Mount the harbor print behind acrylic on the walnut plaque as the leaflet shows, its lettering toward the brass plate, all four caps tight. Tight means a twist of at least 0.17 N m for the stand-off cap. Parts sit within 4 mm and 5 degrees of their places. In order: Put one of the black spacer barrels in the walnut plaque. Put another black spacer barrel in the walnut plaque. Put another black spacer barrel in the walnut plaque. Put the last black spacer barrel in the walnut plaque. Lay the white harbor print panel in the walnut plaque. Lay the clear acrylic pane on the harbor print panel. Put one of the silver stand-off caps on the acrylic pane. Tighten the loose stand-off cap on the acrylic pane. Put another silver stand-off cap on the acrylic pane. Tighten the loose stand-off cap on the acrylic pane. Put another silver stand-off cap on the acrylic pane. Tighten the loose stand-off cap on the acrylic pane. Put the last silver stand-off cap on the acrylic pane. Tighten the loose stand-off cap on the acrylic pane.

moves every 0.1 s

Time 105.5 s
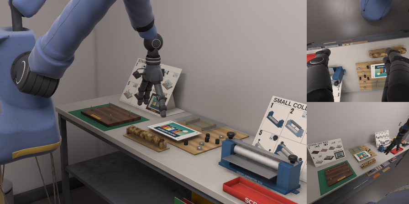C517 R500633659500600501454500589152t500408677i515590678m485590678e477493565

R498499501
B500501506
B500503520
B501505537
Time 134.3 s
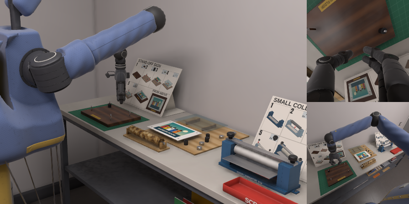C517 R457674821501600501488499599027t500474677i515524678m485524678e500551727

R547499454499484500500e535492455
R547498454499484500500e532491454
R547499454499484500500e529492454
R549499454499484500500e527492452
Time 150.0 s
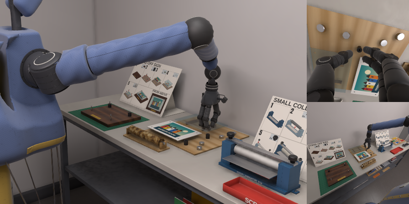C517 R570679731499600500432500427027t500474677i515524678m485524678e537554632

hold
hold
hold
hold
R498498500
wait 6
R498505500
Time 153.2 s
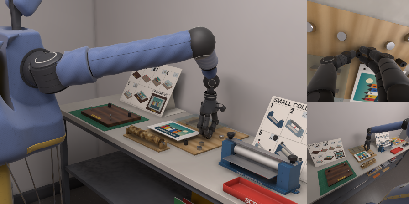C517 R569690731500600500432500427008t500484676i515513678m485515678e540563632

hold
hold
R498488501
R496476502
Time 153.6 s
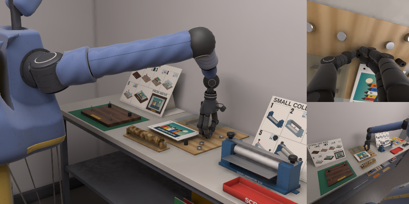C517 R569688731500600500432500427008t500484676i515513678m485515678e540562632

R484466509
R470465517
R456475526e497488518
R448487531e497491526
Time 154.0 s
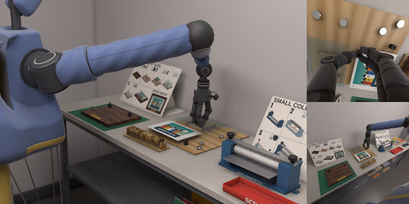C517 R558676737500600501432501427008t500484676i515513678m485515678e538556634

R444494533e498496530
R444496533e498499531
R443497533e497499533
R443497533e496499535
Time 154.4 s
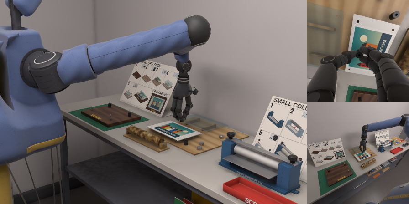C517 R534675751500600500432500427008t500484676i515513678m485515678e537553648

R443496533e495499537
R443496533e493500540
R443497533e492501540
R444497532e490501542
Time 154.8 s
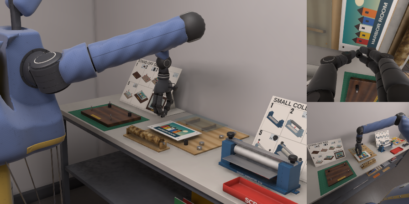C517 R510674765500600500432500427008t500484676i515513678m485515678e533552665

R445496532e488501543
R444496533e486501544
R443496533e484502545
R444497532e482502545
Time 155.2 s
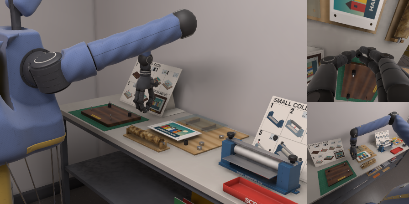C517 R487672779500600500432500427008t500484676i515513678m485515678e527551685

R444497532e480502545
R443497533e477503547
R443496534e474503547
R444497533e470499546
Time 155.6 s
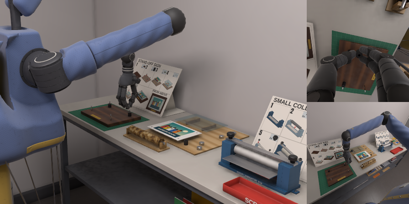C517 R463672793500600500432500427008t500484676i515513678m485515678e516551705

R443497533e462486546
R443496533e460485544
R443496533
R444497532
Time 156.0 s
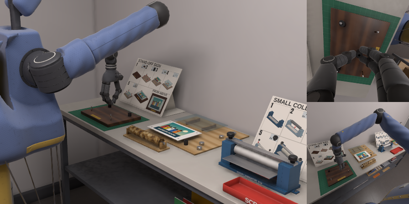C517 R440671807500600500432500427008t500484676i515513678m485515678e499546724

R445497532
R447498531e461505537
R454501527e464505532
R463506521
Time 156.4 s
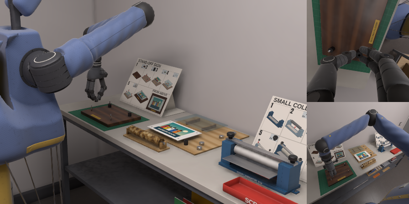C517 R418671820500600500432500427008t500484676i515513678m485515678e483548740

R477511512
R490513505
R498508501
hold
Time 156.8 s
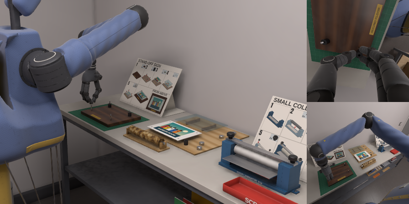C517 R412675824500600500432500427008t500484676i515513678m485515678e478552745

hold
hold
hold
hold
R500499499
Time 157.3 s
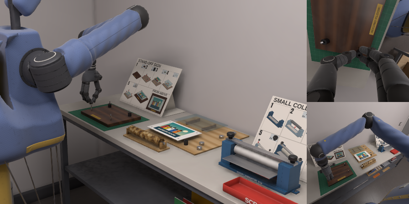C517 R412675824499600500432500427008t500484676i515513678m485515678e479552745

hold
R500499499
hold
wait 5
R499500499
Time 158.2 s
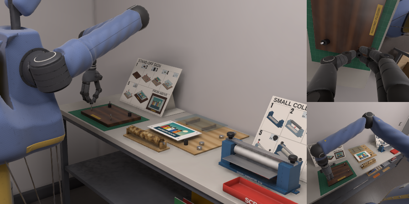C517 R412675824499600500432500427008t500484676i515513678m485515678e479552745

R499502499
R499504499
R499505499
R499505499
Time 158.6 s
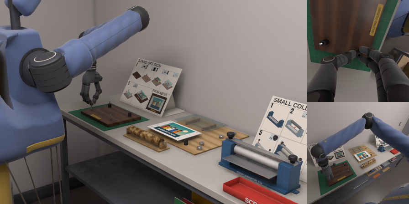C517 R412677823500600500432500427008t500484676i515513678m485515678e479553745

R498504499
R498504500
R499505500
R500505499
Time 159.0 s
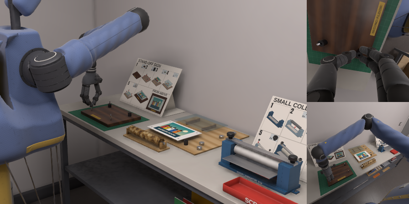C517 R412680823499600500432500427008t500484676i515513678m485515678e479555746

R500504499
R499504500
R499504500
R499505499
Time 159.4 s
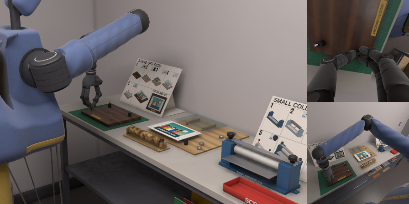C517 R412682823499600500432500427008t500484676i515513678m485515678e479557746

R499505499
R499505499
R499504499
R499504499
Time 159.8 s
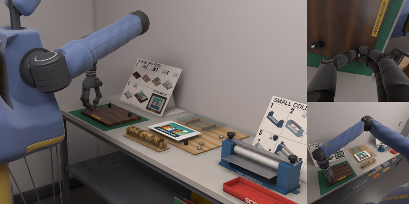C517 R412684823500600500432500427008t500484676i515513678m485515678e479558746

R499504500
R499505500
R499505500
R499503499
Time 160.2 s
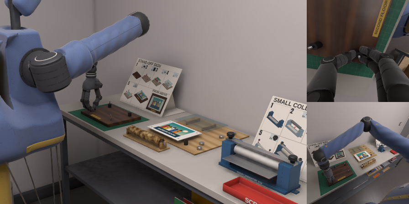C517 R412687823499600500432500427007t500484676i515513678m485514678e479560747

R499499499
hold
hold
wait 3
Rt500503499i500498499m500498499
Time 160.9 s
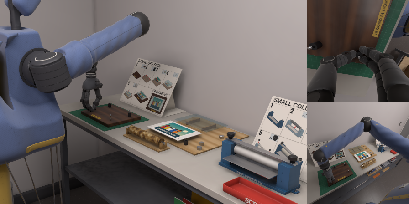C517 R412687823499600500432500427007t500484676i515513678m485514678e479560747

R499499500500501499500t500501500i500499500m500499500
Rt500499500i500501500m500501500
R499498500500500500500t500498500i500502500m500502500
Rt500496500i500504500m500504500
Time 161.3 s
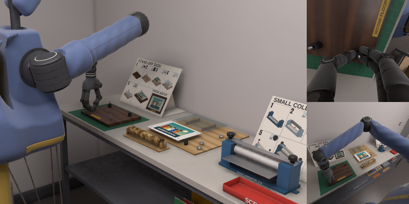C517 R412686823500600500431500427010t500483677i515514678m485516678e479560747

R499499499t500495500i500506500m500505500
Rt500494500i500509500m500507500
Ri500507500m500505500
Ri500504500
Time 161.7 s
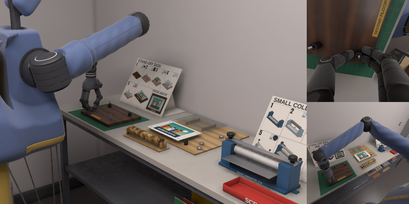C517 R412686823500600500431500427023t500477677i515522678m485522678e479560747

R499497500t500498500i500502500m500502500
R500488500
R502477497
R512467488
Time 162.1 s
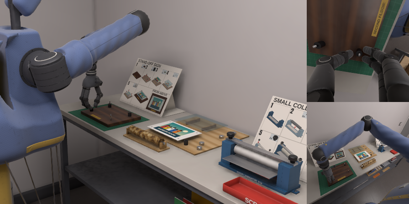C517 R413682823500600500431500427026t500475677i515524678m485524678e480557746

R524465477500499500500
R537474466
R545488458e541488459
R549496456499499500500e542491456
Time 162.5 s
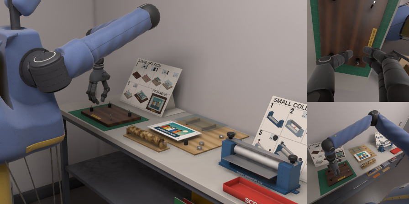C517 R427672810500600501432501427027t500475677i515524678m485524678e494549731

R548498456e541496455
R547499456499499500500e540499453
R548499455499499500500e537497450
R548499455e535497448
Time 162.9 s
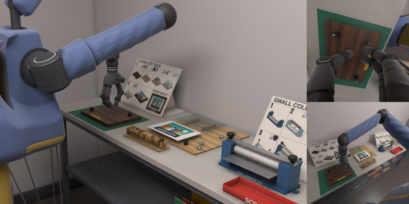C517 R448671791500600501433501425027t500475677i515524678m485524678e511546710

R548499456499499500500e532498447
R548499457
R548499457499499500500
R547499456e524501444
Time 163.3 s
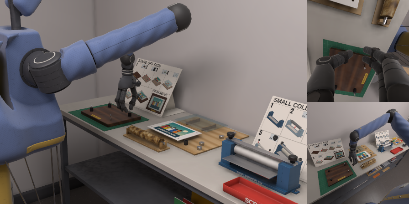C517 R469671773499600501434500424027t500475677i515524678m485524678e524546686

R548499456499499499500e521500443
R547498456e519501441
R547499456499499499500e516503442
R547499457e513504442
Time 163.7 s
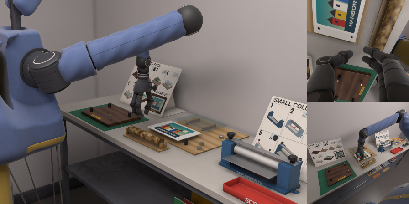C517 R490671754500600501436500424027t500475677i515524678m485524678e532546661

R548499457500499500500e511506440
R548499457e508507441
R548498457499499499500e506507443
R547499457499499499500e503508446
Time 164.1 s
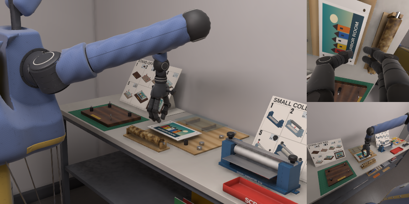C517 R511671735499600501437500423027t500475677i515524678m485524678e536548635

R547498457e501509447
R547499457499499499500e499509450
R545500459e498510454
R538505465500499499500e498512463
